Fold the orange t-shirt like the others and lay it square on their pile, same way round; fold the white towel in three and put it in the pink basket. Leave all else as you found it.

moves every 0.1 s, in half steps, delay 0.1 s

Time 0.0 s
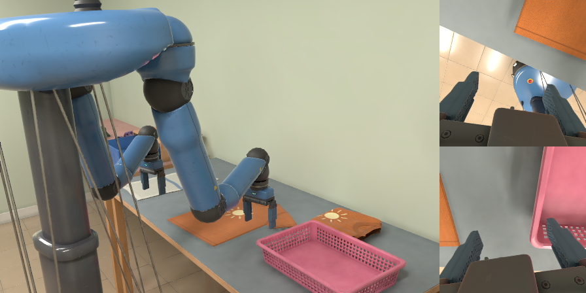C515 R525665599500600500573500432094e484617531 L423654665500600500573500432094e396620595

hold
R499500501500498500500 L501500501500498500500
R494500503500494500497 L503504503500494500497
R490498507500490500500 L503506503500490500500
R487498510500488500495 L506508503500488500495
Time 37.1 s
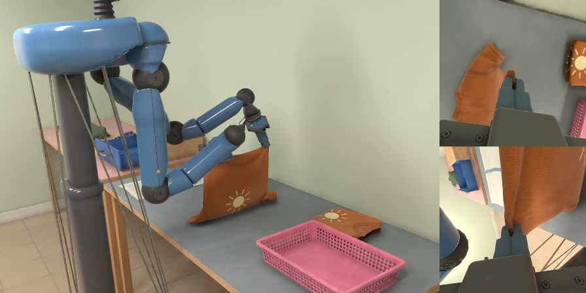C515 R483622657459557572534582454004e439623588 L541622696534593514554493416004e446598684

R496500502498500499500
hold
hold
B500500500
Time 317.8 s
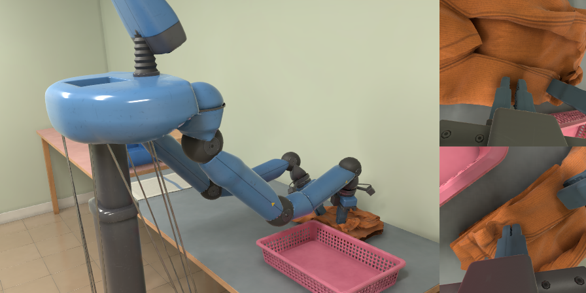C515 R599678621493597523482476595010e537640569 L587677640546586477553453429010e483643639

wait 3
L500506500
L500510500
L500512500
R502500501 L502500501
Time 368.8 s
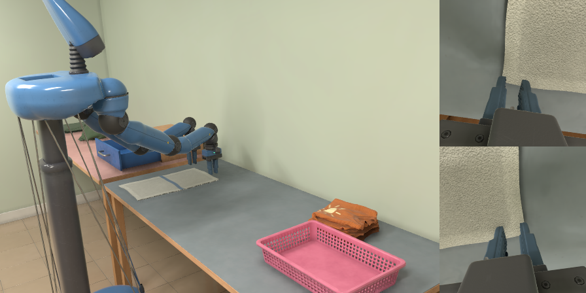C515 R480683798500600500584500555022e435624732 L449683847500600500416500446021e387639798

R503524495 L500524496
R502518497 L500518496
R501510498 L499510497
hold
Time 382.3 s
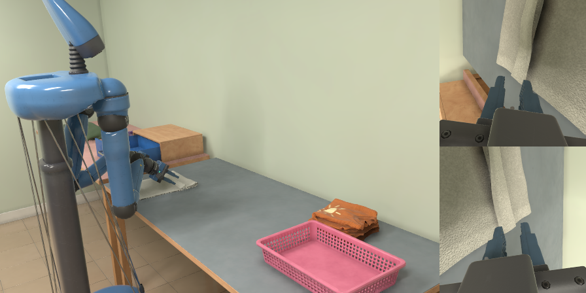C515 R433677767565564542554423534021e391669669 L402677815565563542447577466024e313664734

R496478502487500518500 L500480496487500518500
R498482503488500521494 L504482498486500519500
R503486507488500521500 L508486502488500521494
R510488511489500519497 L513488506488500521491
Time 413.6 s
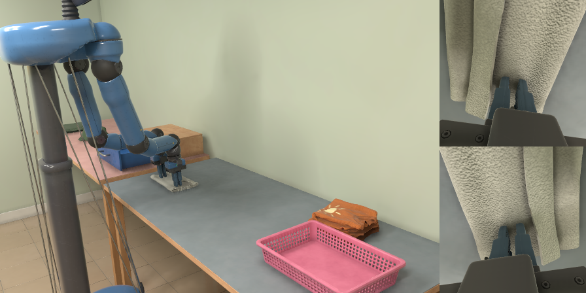C515 R435688775504600502584495554012e405611701 L410688812504600503416505446012e344618764

hold
hold
hold
R500500500500500500508 L500500500500500500507
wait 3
R500502500
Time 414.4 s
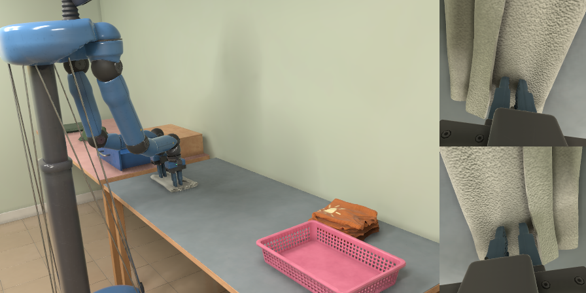C515 R435687775504600502584495554019e405611701 L410688812504600503416505446012e344618764

L500502500
R500502500500500500508 L500502500500500500508
R502504501 L502504501
R503508502500500500508 L503508502500500500508
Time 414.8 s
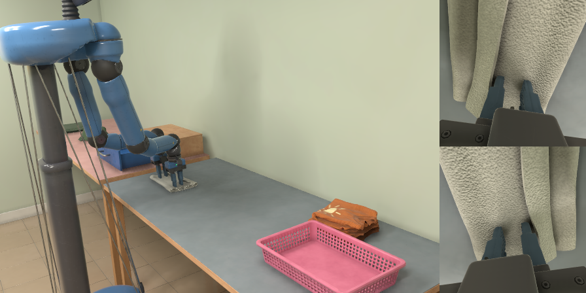C515 R435688775504600502584495554027e405611701 L411688812504600503416505446026e344618765

R505508503 L505508503
R507506504500500500508 L507506504498500499508
R509506505 L508506507
R509506505500500500507 L508506507500500500507
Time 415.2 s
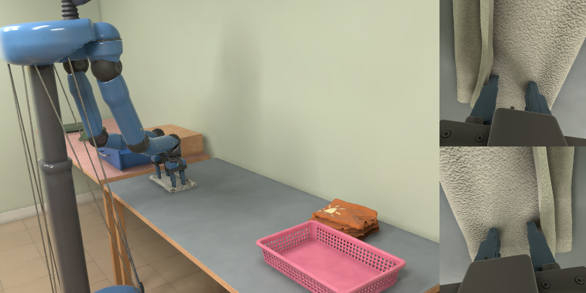C515 R436688775504600503584495554042e405610702 L412688813504600503416505446042e345617765

R510506506 L509506505
R510506503500502500508 L509506505500500500508
R510506503 L510504506
R507506504500500500508 L509506505500500500508
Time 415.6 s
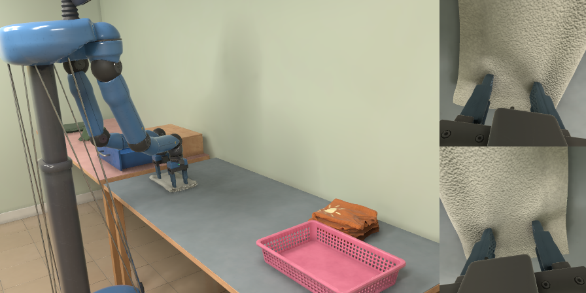C515 R437688776504600503584496554056e407609704 L413688814504600503416505446056e347617767

R509504505 L508506507
R509506505498500499508 L508506507500500500508
R510506506 L510504506
R509506505500500500507 L509506505500500500507
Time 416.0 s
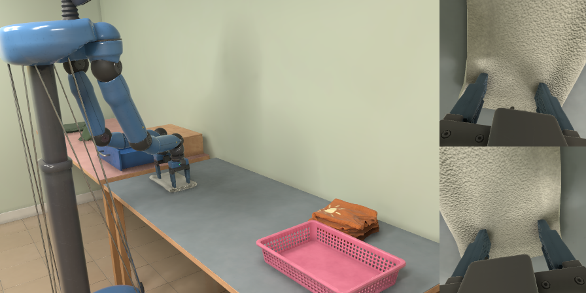C515 R439688777503600502584496554072e408608706 L415688815503600502416504446071e349617768

R510504506 L509506505
R510506503501500498509 L509506505501500498509
R510506503 L510506506
R508506502500500500507 L508506507500500500507
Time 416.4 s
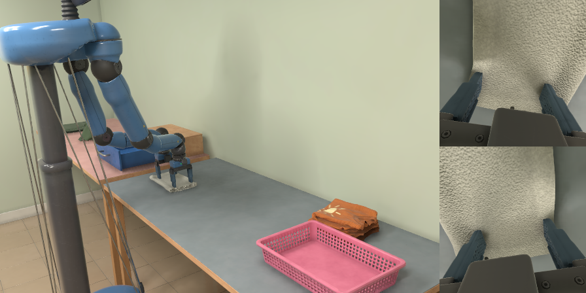C515 R440688778503600503584496554087e409607707 L416688816504600503416505446086e350616769

R509506505 L508504507
R509506505 L509504505
R510504506 L510504506
R510504506 L510504506
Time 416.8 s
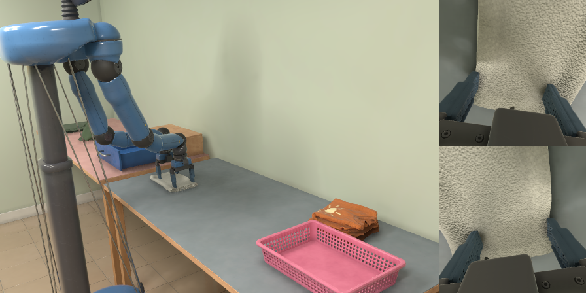C515 R442688779503600502584497554094e410606708 L417688817503600502416504446094e352616770

R509504505 L508504507
hold
L503504502
hold
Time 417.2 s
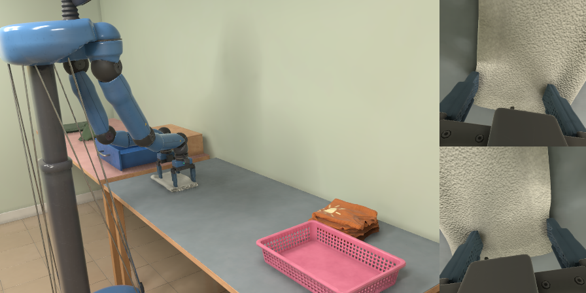C515 R443688780503600502584497554094e410605709 L419688817503600502416504446093e353615771

hold
R502502501502504497500 L502502501501502498500
R502500501501510498497 L502500501501504498500
R502496501501516498496 L502496501501506498500
R502494501501520498508 L502494501501508498497
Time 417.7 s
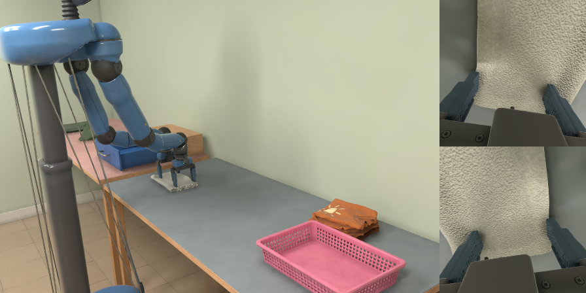C515 R443687780503600502587496548094e410606709 L419687817503600502414504448093e353616771

R500492500501524498500 L500492500501510498496
R498488499500528500500 L498488499501510498500
R498486499502534501500 L497486501500510500500
R498486499502536501497 L497486501500506500490
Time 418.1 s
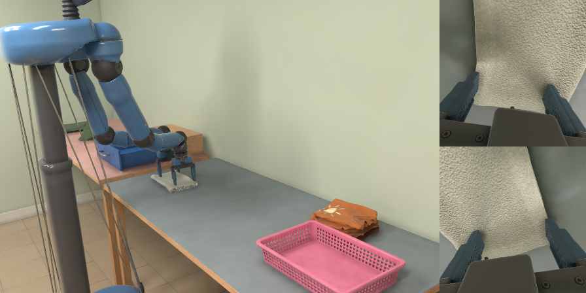C515 R443685780504600502596496529090e410607708 L418685817504600502411505455089e352616770

R499488497502534501500 L498488499500492500497
R499490497500530500493 L498490499499478502500
R499488495500530500500 L497488501497472501500
R498488492502530501495 L495488501498470499495
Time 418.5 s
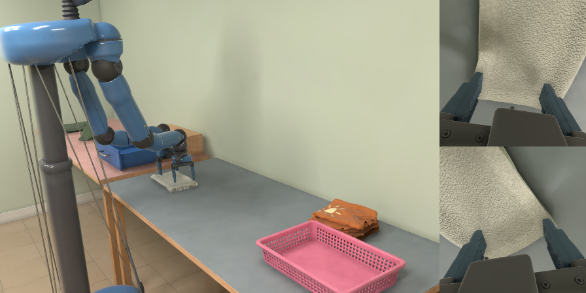C515 R443683779504600502600496507083e409607707 L418683817503600502416504446084e351616770

R499490490502530501500 L492490502500468500500
R501490491499530502495 L492490502500470500487
R501492491499530502500 L493492500497470501500
R500494493502530501496 L495494501497470501483
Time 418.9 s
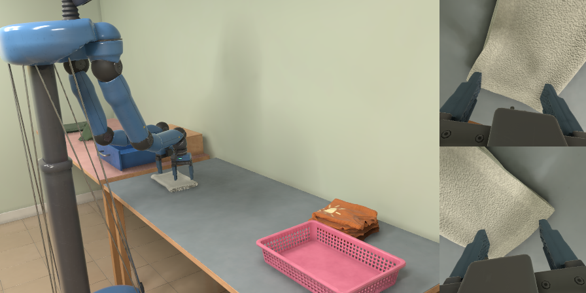C515 R443681777503600501599497484073e409608705 L416681818503600502430504428081e350616769

R500494493502530501500 L495494501498470499500
R500496493500530500496 L495496501498470499496
R499496495500530500500 L496498500499470502500
R498498496501530503500 L497498498499470502500
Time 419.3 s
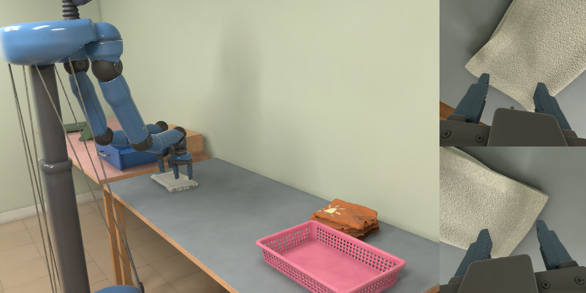C515 R443680776503600501592497462065e408609703 L415680818503600501449503414065e350616769

R499500497501530503500 L498498496498470499500
R499500497500532500496 L498500496498468499496
R498502499500532500500 L498502499500468500500
R496502500500532500500 L499502497499468502500
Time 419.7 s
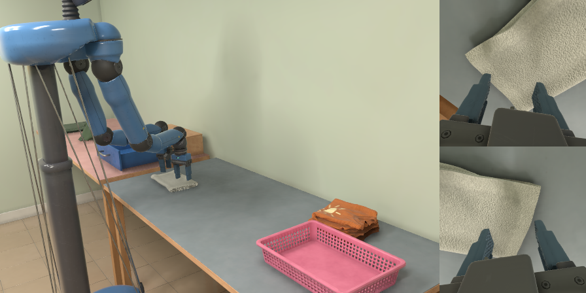C515 R442680775502600501579499438061e408609703 L415680818502600501474502403061e350616769

R496502500500532500500 L498502496499468502500
R497504501502532501497 L498504496500468500496
R497504501501530503500 L499506495498468499500
R495504501499530502500 L500504496498470499500
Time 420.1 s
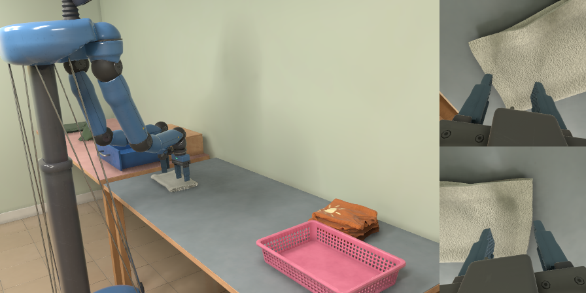C515 R442680775502600501564499423058e408609703 L414680817502600501495501400057e350616769

R496504502500530500500 L501504498500472500500
R496506502500526500497 L499506497499474502500
R496506502500522500500 L500506496499476502500
R496506502502520501500 L500504496500478500497
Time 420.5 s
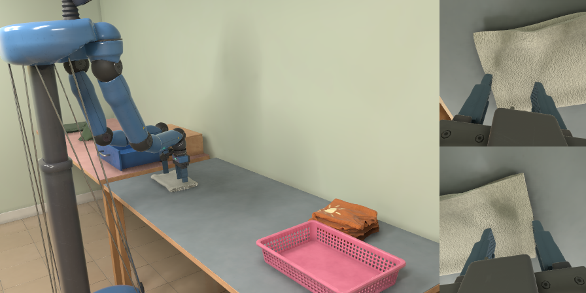C515 R441682776502600500544499410055e408609704 L415682816501600501519500402057e350616769

R496504502502518501500 L499504497500482500500
R497504501500514500500 L499504497498486499496
R499502502500510500500 L501504498498490499500
R499502502500508500500 L501502498500492500500
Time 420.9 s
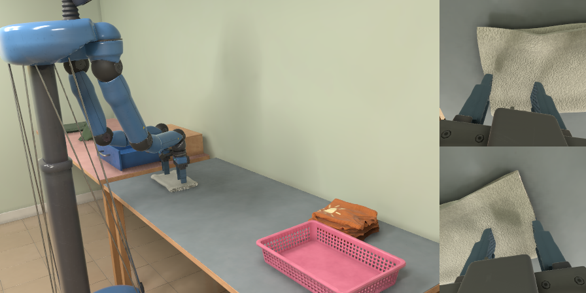C515 R440683776501600500534500406055e408609704 L415683815501600500530500405053e350616769

hold
R498500499500502500500
R498500499
hold
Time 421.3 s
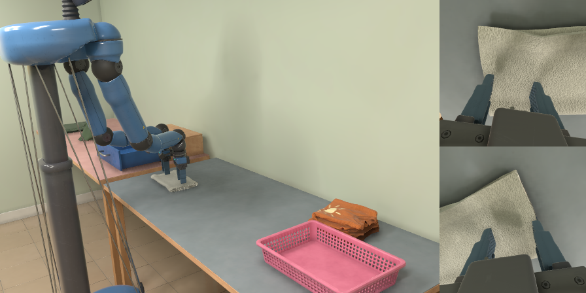C515 R440683776501600500531500405055e408609704 L415683815501600500532500405053e350616769

hold
hold
R500506500 L497506501
R500512500499500502500 L496512502
R499516502 L496518502499500502500
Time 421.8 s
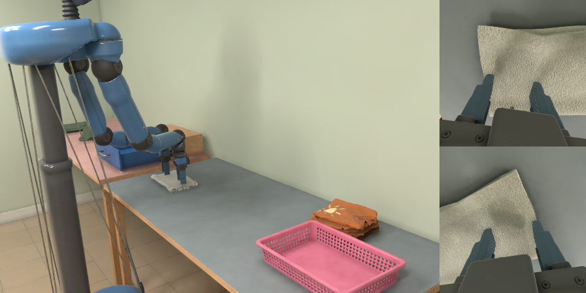C515 R440684776501600500532500405055e408609704 L415684815501600500531500405053e350616769

R499518502 L498518503
R500516500 L499518502
R500514500 L500514500
R500508500499498502497 L500508500
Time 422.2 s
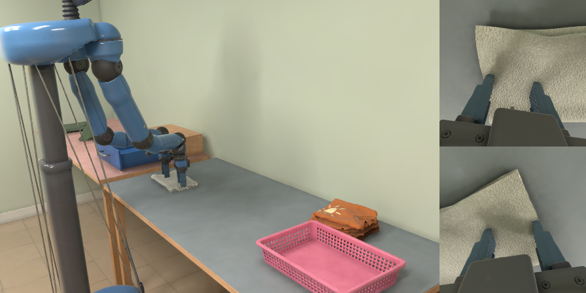C515 R440688777501600500531500405055e409607706 L414688816500600500532500405053e350616769

R500504500499498502508 L500504500
R500504500500500500500
hold
hold
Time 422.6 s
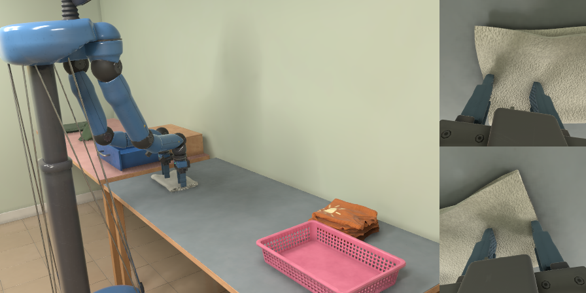C515 R440688777500600500532500405053e409607707 L414688816500600500532500405053e351616770

hold
hold
L500504500
R499506497
L500506500
hold
R499506497
R501508498 L500506500
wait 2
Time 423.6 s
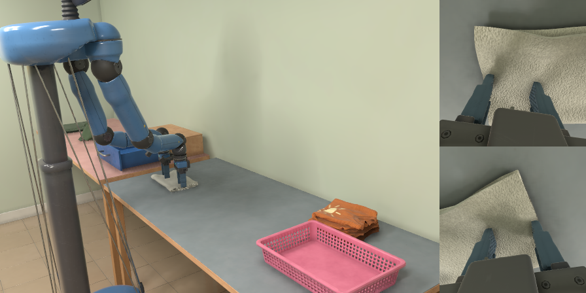C515 R440688777500600500532500405053e409607707 L414688816501600500532500405053e351616770

R498508499500500500494 L501506498499500502493
R499508502
R499506502499500502490 L500506496500500500490
R498506503 L501508494
R497508501499500502492 L500508496500500500492
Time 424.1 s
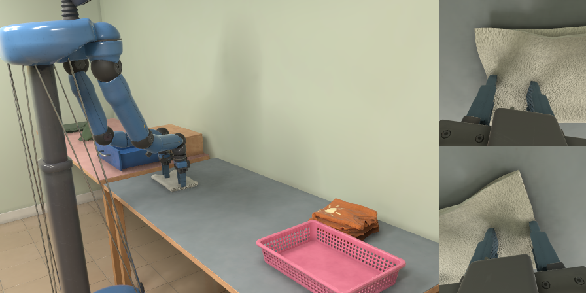C515 R440688777500600501532500405044e409607707 L414688816500600500532500405044e351616769

R498508503500500500500 L501506494
R499508502498500499495 L500506496499500502494
R498506503 L500508496
R498508503499500502493 L500508496500500500494
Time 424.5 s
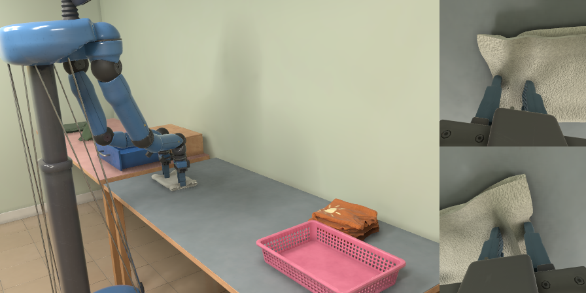C515 R439688778500600500532500405033e409606708 L415688815500600500532500405031e351616769

R498508503 L501508494
R499508502500500500494 L501508494499500502494
R498508503 L500508493
R498508503500500500493 L501508494497500501494
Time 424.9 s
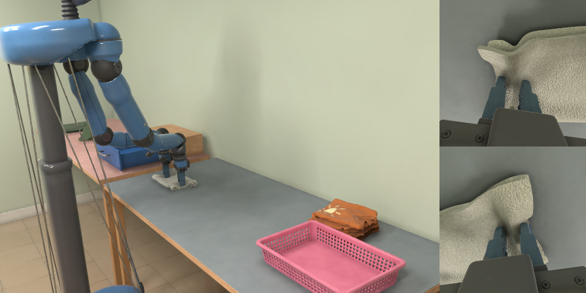C515 R439688779500600500532500405022e409606709 L415688814500600501532501405022e351616769

R498508503 L501508494
R496508502499500502492 L500508496500500500493
R498508503 L500508493
R498508503499500502493 L501508491497500501494
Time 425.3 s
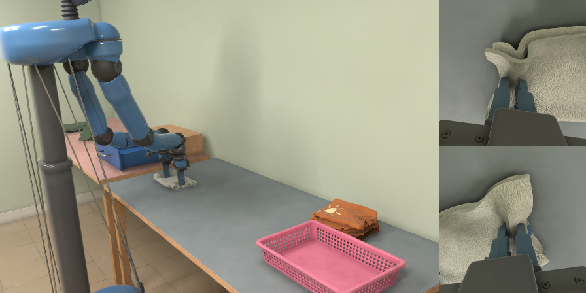C515 R439688780500600500532500405013e410605710 L415688813500600501532501405012e350616768

R496508507500500500493 L502508489497500501494
R497508505500500500495 L501508491500500500495
R498508503499500502495 L500510496500500500495
R497508501499500502495
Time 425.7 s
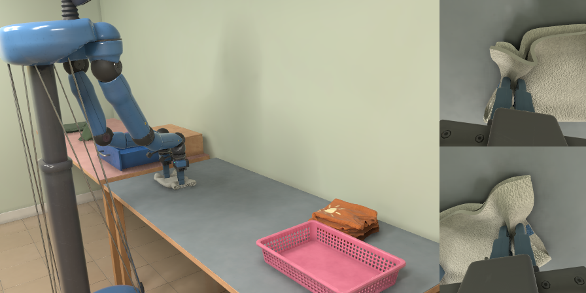C515 R438688781500600501532500405010e410605711 L416688812500600501532501405008e350616768

L499508497
hold
hold
R498502499 L499504497
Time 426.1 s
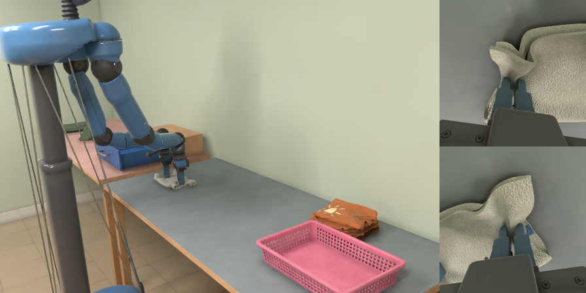C515 R438688781500600500532500405010e410605711 L416688811501600501532501405008e350616768

R498498499 L499498497
R500494500 L499492497
R500488500 L500488500
R500484500 L500484500
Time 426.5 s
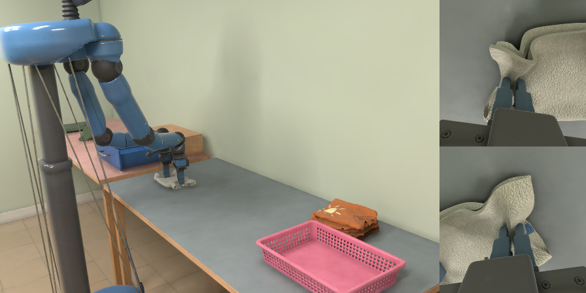C515 R438687781500600500533500405010e409605711 L416687811500600500532500405008e350617768

R498480499 L500482500499500502500
R499480497 L501480498
R500482500498502499500 L503480499
R500482500 L500482500500498500500
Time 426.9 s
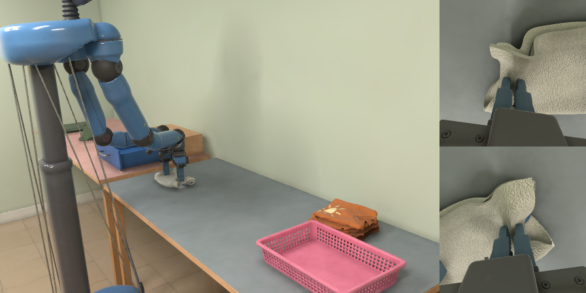C515 R438683781500600500532500405010e409606709 L416683811500600500532500405008e350617768

R500482500 L500482500
R500482500 L500480500
R500482500 L498480499
R500482500 L500482500
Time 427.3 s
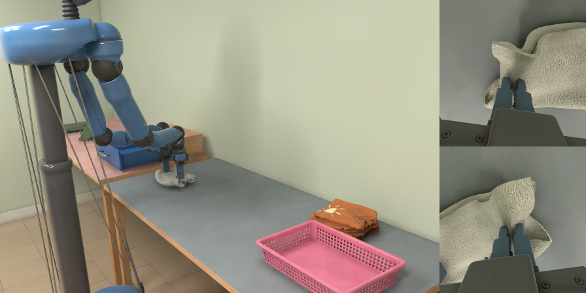C515 R438679782500600500532500405010e409606709 L416679811500600500532500405008e349617767

R500486500 L500486500
R500488500 L500488500
R500492500 L500492500
hold
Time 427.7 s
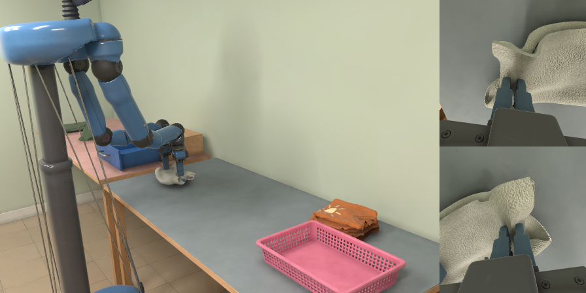C515 R438676782500600500532500405010e408606708 L416676811500600500532500405008e349617767

hold
hold
R500494500 L500494500
R500480500e502482501 L500482500e502482501
R498466499e502464501 L500466500e502464501
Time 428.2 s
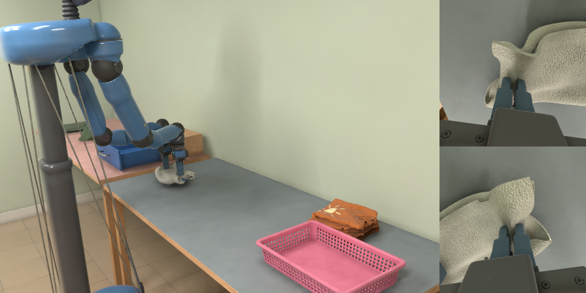C515 R438675782500600500532500405010e408605708 L416675811499600500532500405008e350615768

R498456499e502456501 L500456500e502456501
R498454499e500458500 L498454499e502458501
R500460500e502458501 L498460499e502458501
R500474500e501466503 L500474500e502468501
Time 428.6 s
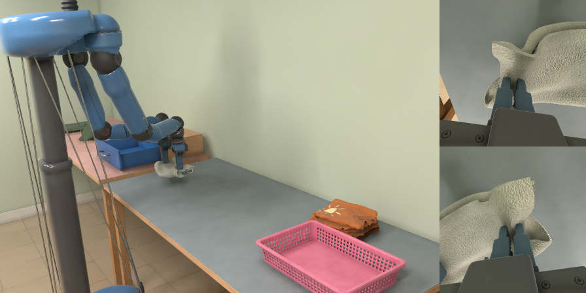C515 R438665782500600500532500405010e408596708 L416665811500600500532500405008e350606768

hold
hold
hold
hold
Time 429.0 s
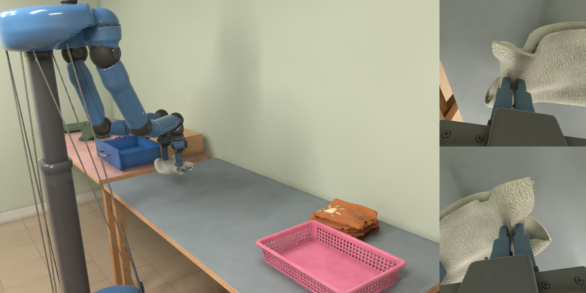C515 R438663782500600500532500405010e408594708 L416663811500600500532500405008e350604768

hold
R501496494 L501496494
R505494489 L505494489
R508494484 L508492484
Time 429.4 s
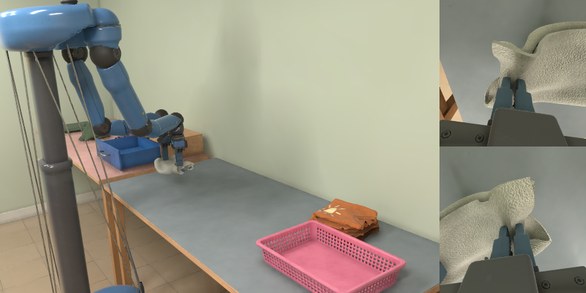C515 R439663781500600500532500405010e408595707 L417663810500600500532500405008e350604767

R510494480 L510492480
R512492477 L512490477
R514488473 L512488472
R515486467 L514486469
